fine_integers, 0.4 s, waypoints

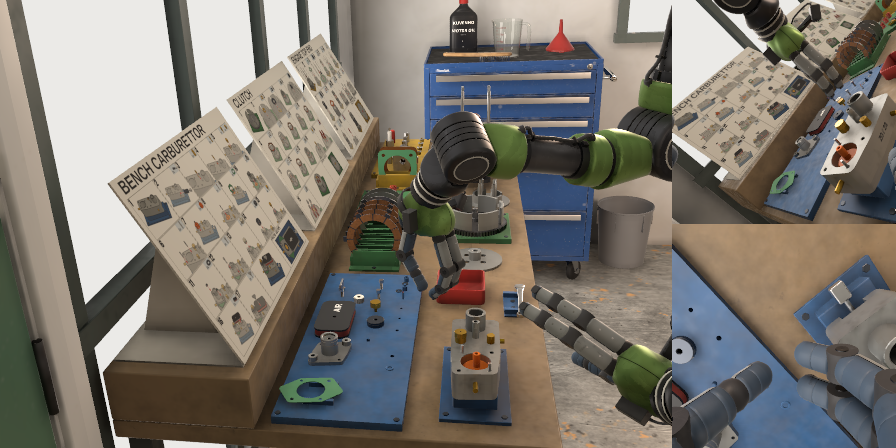R 499 -126 104, -5 1 -100, -71 70 4, 14, tips 0 -16 145, 12 15 147, -12 15 146. L 380 136 163, 56 -83 6, -51 -40 -76, 126, tips 0 75 145, 12 -74 147, -12 -74 147. Base. Camera 622 869 608, 1 -93 -37, -100 1 -6
49906,-12614,10396,11934,-28646,-403,1391,0,-1604,14511,1151,1513,14655,-1152,1480,14628,38015,13619,16324,12651,-16800,22287,12610,0,7518,14543,1152,-7406,14655,-1152,-7406,14655,0,0,0

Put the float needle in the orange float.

53269,-27540,4438,11566,-29199,-13,1384,0,-1642,14513,1152,1567,14685,-1151,1516,14631,38024,13580,16325,12665,-16802,22273,12610,0,7519,14542,1152,-7410,14652,-1151,-7410,14652,-17,-10,-3
